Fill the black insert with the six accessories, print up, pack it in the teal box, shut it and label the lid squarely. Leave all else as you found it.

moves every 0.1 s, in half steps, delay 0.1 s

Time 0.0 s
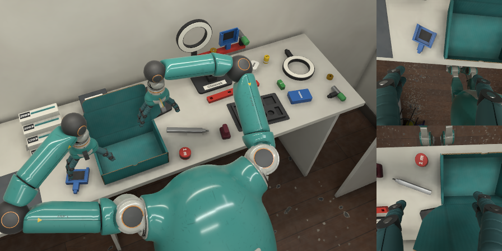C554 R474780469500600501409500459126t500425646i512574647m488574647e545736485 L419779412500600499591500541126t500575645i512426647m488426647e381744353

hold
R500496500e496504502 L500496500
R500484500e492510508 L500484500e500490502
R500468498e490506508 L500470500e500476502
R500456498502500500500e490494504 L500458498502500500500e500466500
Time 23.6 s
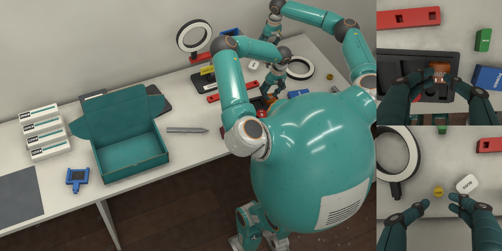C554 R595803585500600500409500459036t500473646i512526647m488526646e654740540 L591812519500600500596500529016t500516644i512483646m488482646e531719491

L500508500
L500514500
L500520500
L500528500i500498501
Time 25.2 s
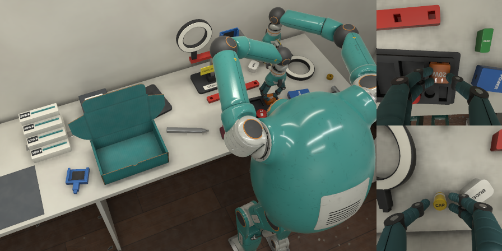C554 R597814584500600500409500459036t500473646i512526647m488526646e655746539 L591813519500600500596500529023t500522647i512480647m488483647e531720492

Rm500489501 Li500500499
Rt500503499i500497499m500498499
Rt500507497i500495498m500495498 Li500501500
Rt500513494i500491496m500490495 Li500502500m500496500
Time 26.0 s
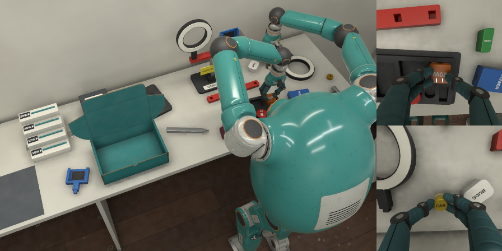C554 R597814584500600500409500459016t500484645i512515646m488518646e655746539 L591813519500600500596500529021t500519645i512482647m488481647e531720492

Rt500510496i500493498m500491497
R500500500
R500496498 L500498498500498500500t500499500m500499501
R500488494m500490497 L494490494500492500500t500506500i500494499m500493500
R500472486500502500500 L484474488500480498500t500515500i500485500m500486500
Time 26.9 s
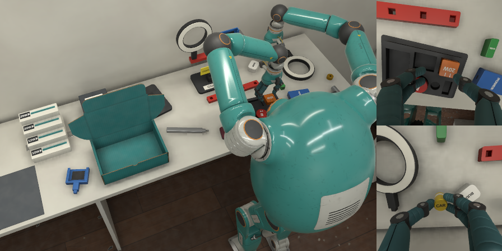C554 R597806578500600500408500460017t500484645i512516646m488519647e660742539 L584806515500600500587500549061t500540646i512462647m488461647e523713488

R503472408t500511496i500491497m500489496e540480494 L416478461498446500500t500525500i500477500m500477500
R501482402500504500500t500512496m500488496 L414478461498446500500t500517500i500484500m500483500
R497490400t500514494i500489496m500487495 L412478459498446502500i500490499m500489499e431462445
R491496400498504498500t500515494 L414480459498448502500t500505499m500495499e437462441
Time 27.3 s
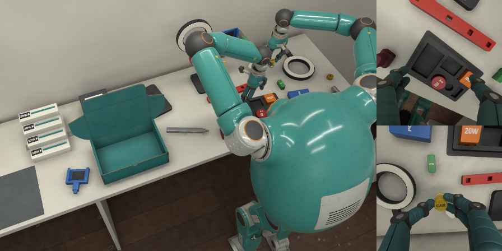C554 R597799556500600501407500463016t500483645i512515646m488518646e670737538 L564800505500600499555500583125t500572646i512430647m488429647e504702475

R487498402m500487495 L416478459498448502500t500502499
R485500402498502500500 L414478457500446502500
R485504402498504500500 L414480455500446500500i500499500
R485506402498506500500 L418482455500448500500
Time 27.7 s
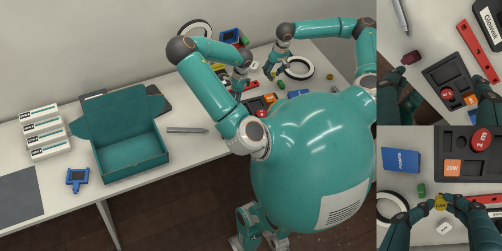C554 R594798537500600501406500465016t500484645i512515646m488518646e669737538 L547796497500600499523501597126t500574646i512427647m488426647e494697464

R487510402 L420486455500448500500
R489518406498504500500 L428488459500452500500e457490420
R491528414498506500500e462518504 L442492467500462500500e469494434
R495538432 L462496478500474502500
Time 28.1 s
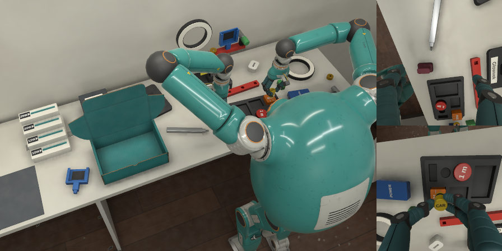C554 R591801516500600501405500468016t500484645i512515646m488518646e662740539 L530792487501600500484500599126t500575645i512426647m488426646e481695445

R500538454498502500500 L478500488500486502500
R502530474498502500500 L492500496
R500518488
R500508496 L500500500500500500500
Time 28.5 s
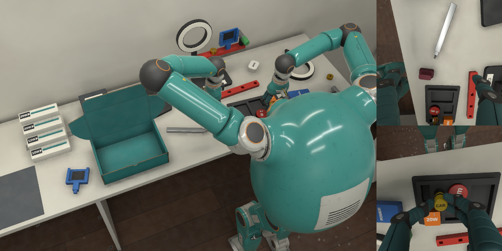C554 R591808505500600500405500470016t500484645i512515646m488518646e657745539 L524792484500600500471500596126t500575645i512426647m488426646e478696439

hold
hold
hold
R502502500
R504506500
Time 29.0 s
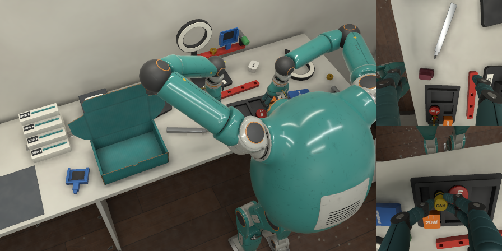C554 R591809504499600500404499470016t500484645i512515646m488518646e657746539 L524792484500600500471500596126t500575645i512426647m488426646e478696439

R504508500
R502512500
R500516500
R500516500
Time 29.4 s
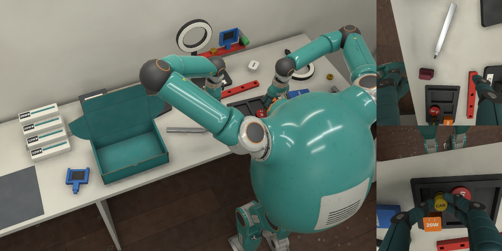C554 R591812504499600500404499470016t500484645i512515646m488518646e658747539 L524792484500600500471500596126t500575645i512426647m488426646e478696439

R500514500t500511496i500492497m500490497
R500510500t500504499i500497499m500497499
Rt500499500i500501500m500501500
Rt500498500i500502500m500502500
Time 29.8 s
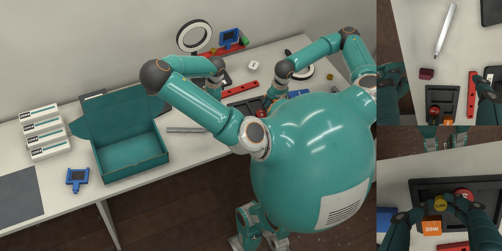C554 R591814504499600500405499470018t500483645i512516646m488519646e658749539 L524792484500600500471500596126t500575645i512426647m488426646e478696439

Rt500497500i500503500m500503500
Rt500497500i500503500m500503500
Ri500503500m500503500
Rm500502500
R498498500m500501500
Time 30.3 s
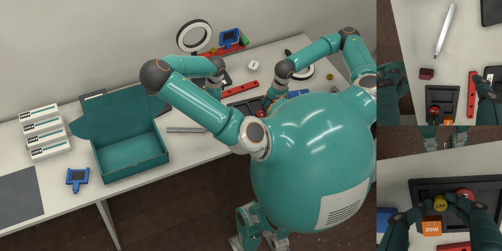C554 R591814504499600500404499470025t500479645i512519646m488522646e658749539 L524792484500600500471500596126t500575645i512426647m488426646e478696439

R498494502500502498500
R498488506500506498500t500499500i500501500m500499500
R494476514498510500500
R492466528496516500500t500495500i500505500m500503500
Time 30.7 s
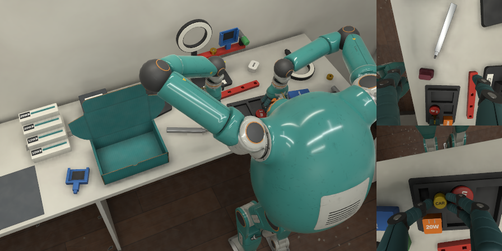C554 R591812505500600499404500473026t500478645i512521646m488522646e657748539 L524792484500600500471500596126t500575645i512426647m488426646e478696439

R492464548496522500500t500487500i500513500m500511500
R493468568494524502500m500512500
R493476584492524502500m500509500
R495486592494524502500
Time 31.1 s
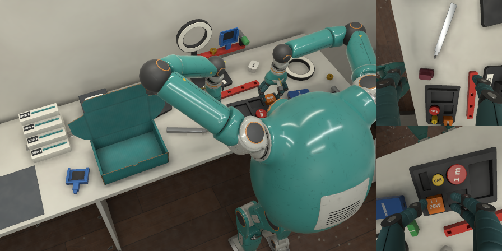C554 R589805517499600495401498489047t500467646i512531647m488532647e661744539 L524792484500600500471500596126t500575645i512426647m488426646e478696439

R493494596494524502500
R493496596494522502500i500501500
R491496596494522502500
R489496596494522502500e486494502
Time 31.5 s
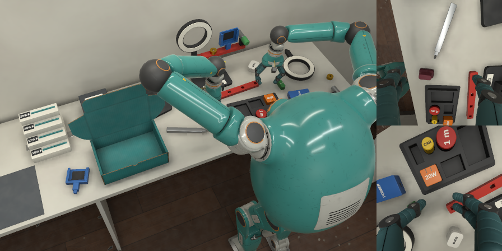C554 R588803538496599490400497507051t500465645i512534646m488534646e665743539 L524792484500600500471500596126t500575645i512426647m488426646e478696439

R485498598494524500500
R481496598496526500500
R477498594496526498500
R475500592498526498500
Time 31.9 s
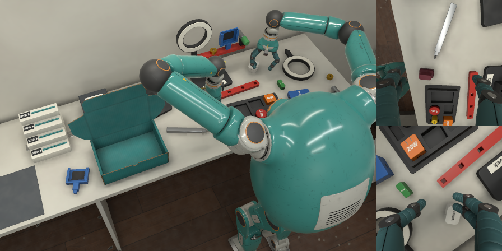C554 R585802559494599486403497526052t500465645i512534646m488534646e659742539 L524792484500600500471500596126t500575645i512426647m488426646e478696439

R477506580498526498500
R481510566498522498500
R486512544500514498500
R494510524502508498500
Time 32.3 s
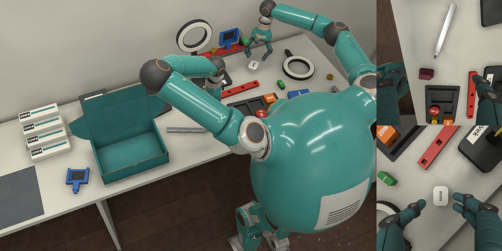C554 R580804575492598484409500542052t500465645i512534646m488534646e645744539 L524792484500600500471500596126t500575645i512426647m488426646e478696439

R498506510
hold
hold
R500510496500502500500
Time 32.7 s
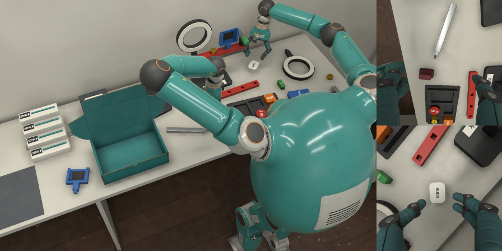C554 R580805577493599485410500544052t500465645i512534646m488534646e642744539 L524792484500600500471500596126t500575645i512426647m488426646e478696439

R500520494
R500532492500502500500
R500540490
R500540490e506514498
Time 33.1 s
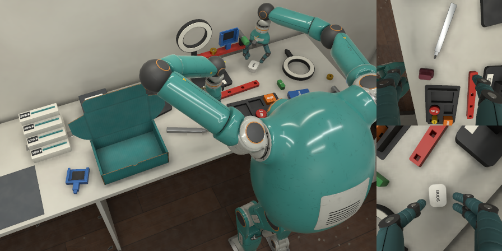C554 R580810575493599485411500545052t500465645i512534646m488534646e642746538 L524792484500600500471500596126t500575645i512426647m488426646e478696439

R498532492500502502500
R498522496
R500518498t500504500i500496500m500496500
Rt500512500i500488500m500488500
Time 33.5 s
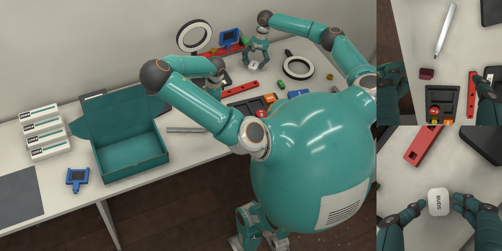C554 R579816574492598485411500546051t500465645i512534646m488534646e643749538 L524792484500600500471500596126t500575645i512426647m488426646e478696439

Rt500512500
Rt500502500i500499500m500499500
Rt500505498i500497499m500497499
Rt500512495i500493497m500492497
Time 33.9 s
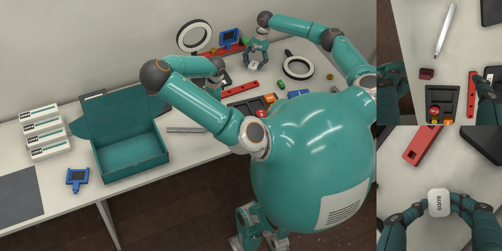C554 R579817574492598485411500546040t500471646i512528647m488528647e643750538 L524792484500600500471500596126t500575645i512426647m488426646e478696439

Rt500516495i500488497m500488497
R500494498
R504486496498502498500t500515496i500487497m500487497
R508470492498506498500
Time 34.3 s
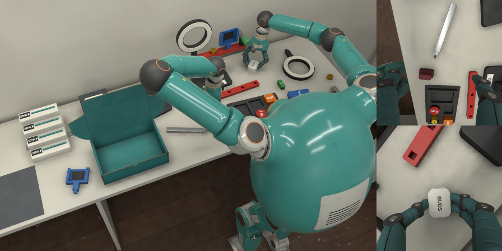C554 R579816574492598485411500546037t500473645i512527646m488527646e643750538 L524792484500600500471500596126t500575645i512426647m488426646e478696439

R514456482498510498500
R520446464498514498500t500516495
R523444446498516498500
R523454426500518500500e568472501
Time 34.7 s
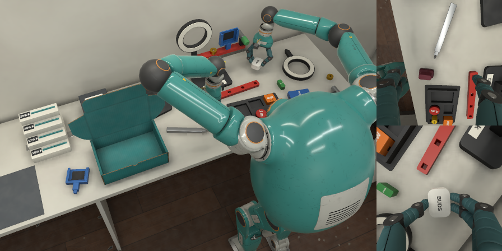C554 R583806568492598484416502554037t500473645i512527646m488527646e650746539 L524792484500600500471500596126t500575645i512426647m488426646e478696439

R517470410500522500500
R505482400500526500500
R495492398500528500500
R485498398500534500500 L500500500
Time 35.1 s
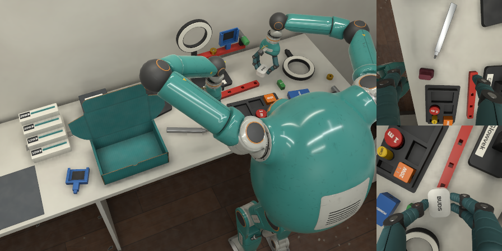C554 R585800548489599488426500568037t500473645i512527646m488527646e663741539 L524792484500600500471500596126t500575645i512426647m488426646e478696439

R477504398500538500500
R471512402498542500500
R467522412498546500500e470512502
R473536430498542500500e470520502
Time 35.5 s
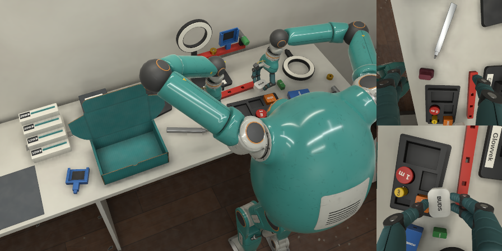C554 R579802527485599492449499586037t500473645i512527646m488527646e663743539 L524792484500600500471500596126t500575645i512426647m488426646e478696439

R480540448498534502500e474526500
R490536468498524500500
R496522486498512500500
hold
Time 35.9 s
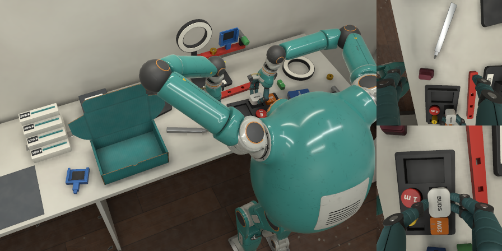C554 R576810517483598495470500595037t500473645i512527646m488527646e657747539 L524792484500600500471500596126t500575645i512426647m488426646e478696439

R500502500500502500500
R500500500
hold
hold
R500502500
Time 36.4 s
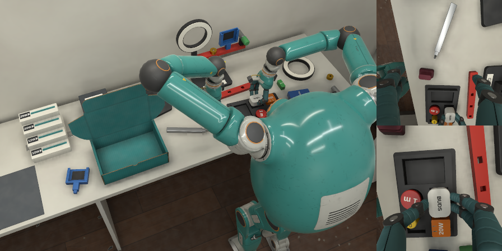C554 R575811517483598495471500596037t500473645i512527646m488527646e657748539 L524792484500600500471500596126t500575645i512426647m488426646e478696439

R502506500
R502510502500502500500
R504512502
R502512500
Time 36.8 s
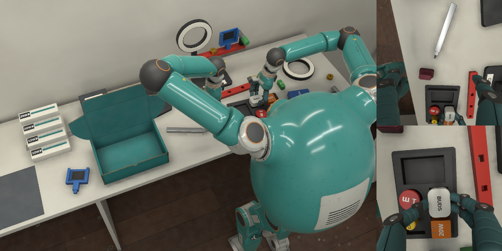C554 R576812517483598495472500596037t500473645i512527646m488527646e658749539 L524792484500600500471500596126t500575645i512426647m488426646e478696439

R500514500
R500514500
R500514500t500512497i500490498m500490498
Rt500504499i500497499m500497499
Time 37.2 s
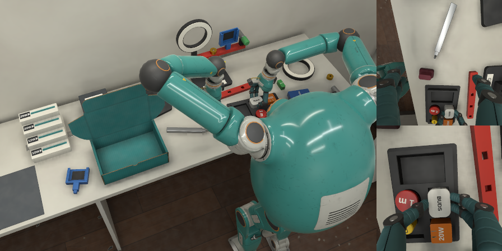C554 R576815517483598495472500596037t500473645i512527646m488527646e658751538 L524792484500600500471500596126t500575645i512426647m488426646e478696439

Rt500499500i500501500m500501500
Rt500498500i500502500m500503500
Rt500497500i500504500m500504501
Rt500497500i500504500m500505501
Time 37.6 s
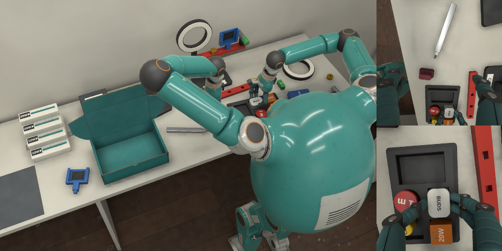C554 R576816517483598495472500596041t500470645i512529646m488527646e658751538 L524792484500600500471500596126t500575645i512426647m488426646e478696439

Rm500506501
Rm500507501
Rm500507501
R504498502m500507501
R506490504m500507501
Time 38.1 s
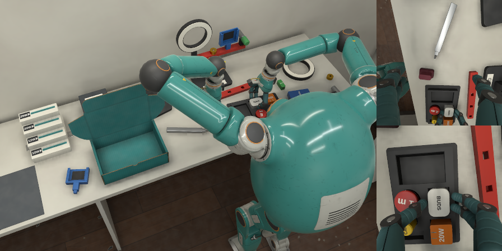C554 R576816517483598495472500596046t500468645i512532646m488530646e658751538 L524792484500600500471500596126t500575645i512426647m488426646e478696439

R514476510500500498500m500504501
R524462518502498496500t500496500i500504500m500502500
R538456532502498494500
R550458546502496492500t500496500
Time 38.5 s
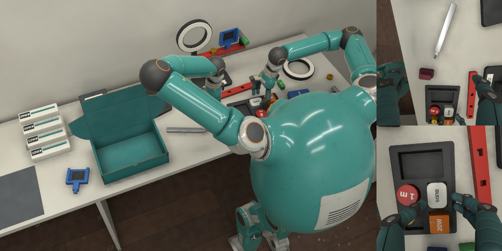C554 R580810520485599496471499596051t500466645i512533646m488536647e663746539 L524792484500600500471500596126t500575645i512426647m488426646e478696439

R563470555504494490500
R569482561504494490500
R571492565504496490500e554472487
R571498565504496490500
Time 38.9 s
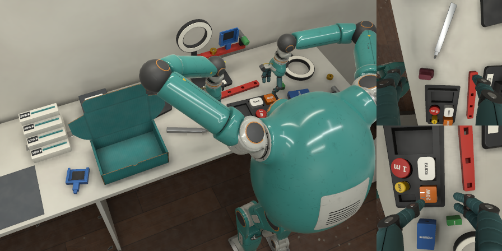C554 R592804531491600498468499595055t500464645i512535646m488536647e672741537 L524792484500600500471500596126t500575645i512426647m488426646e478696439

R563502559502496490500
R550508548502496492500
R534510532502498494500
R518508518502498496500
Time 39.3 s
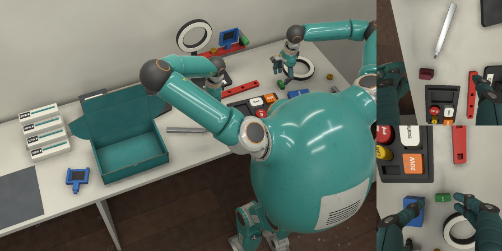C554 R607805544499600499465500594055t500463645i512535646m488536647e682737534 L524792484500600500471500596126t500575645i512426647m488426646e478696439

R506504508
hold
hold
R498518500
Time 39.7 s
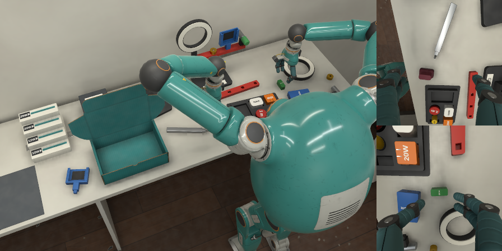C554 R609805546500600500464500593055t500463645i512535646m488536647e682737534 L524792484500600500471500596126t500575645i512426647m488426646e478696439

R496536500
R496546500
R496546500
R498538500
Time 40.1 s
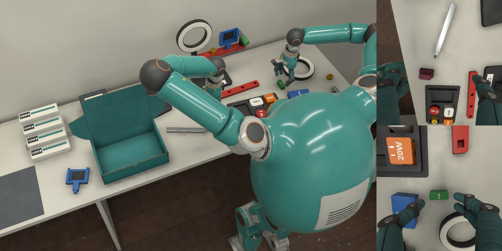C554 R608812546500600500464500593055t500463645i512535646m488536647e681741535 L524792484500600500471500596126t500575645i512426647m488426646e478696439

R500528498
R500514500
hold
hold
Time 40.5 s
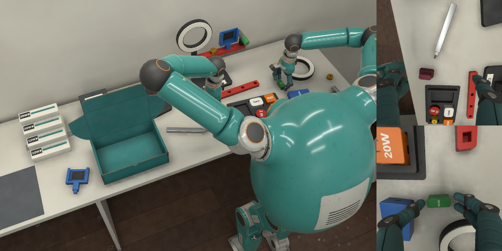C554 R608818546500600500464500593055t500463645i512535646m488536647e680744535 L524792484500600500471500596126t500575645i512426647m488426646e478696439

Rt500504500i500496500m500496500
Rt500512500i500488500m500488500
Rt500512500m500488500
Rt500501500i500499500m500499500
Rt500504498i500497499m500498499
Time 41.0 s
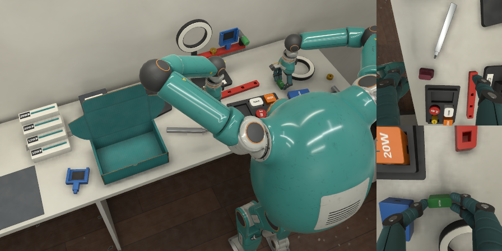C554 R608818546500600500464500593041t500471646i512529647m488528647e680744535 L524792484500600500471500596126t500575645i512426647m488426646e478696439

Rt500511497i500492498m500494498
Rt500517495i500487497m500488497
R500496498t500515496
R500490496500502500500t500516495i500486496m500487497
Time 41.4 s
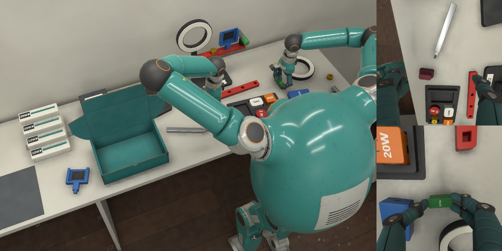C554 R608818546500600500464500593039t500472645i512529646m488528646e680744535 L524792484500600500471500596126t500575645i512426647m488426646e478696439

R500476488
R498464480498500502500
R494452466498502502500i500486497e504472500
R488448452e496468502
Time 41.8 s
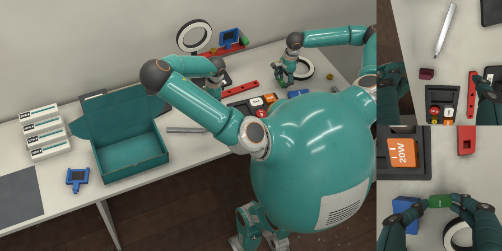C554 R607810541499600499465500594039t500472645i512528646m488528646e681740534 L524792484500600500471500596126t500575645i512426647m488426646e478696439

R483452438500502498500
R479460428500502498500
R479476422502504498500
R479494420500506498500
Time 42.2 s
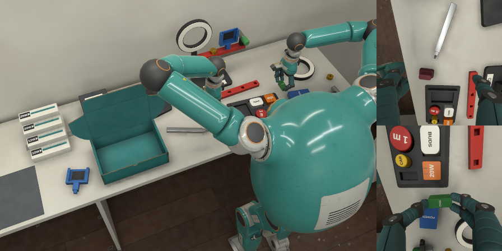C554 R604802528500600500467500594039t500472645i512528646m488528646e679737535 L524792484500600500471500596126t500575645i512426647m488426646e478695439

R481514422
R485528426500504500500
R491538440500504500500
R494538458498504500500
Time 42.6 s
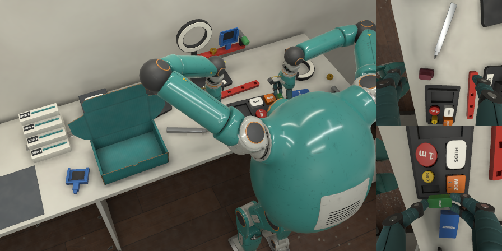C554 R600806512500600501470499596039t500472645i512528646m488528646e670740538 L524792484500600500471500596126t500575645i512426647m488426646e478695439

R496530476
R498518488
R498508496
hold
